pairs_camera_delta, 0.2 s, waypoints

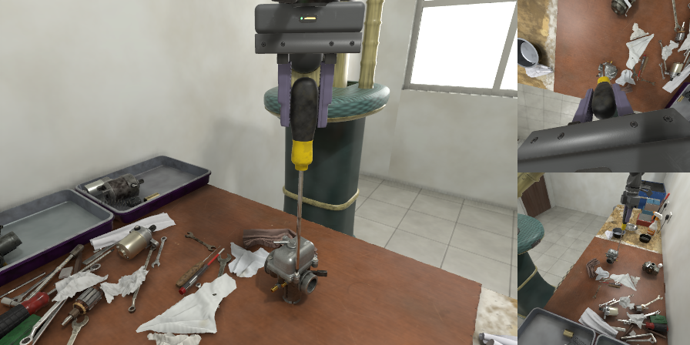R 55 -70 378, 1 91 42, -99 -5 14, 33. Camera 437, -3 -91 -41

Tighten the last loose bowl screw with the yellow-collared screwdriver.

position x=-2 y=+0 z=+1 rotation rx=+0.7 ry=+16.3 rz=+7.8 grip=-10
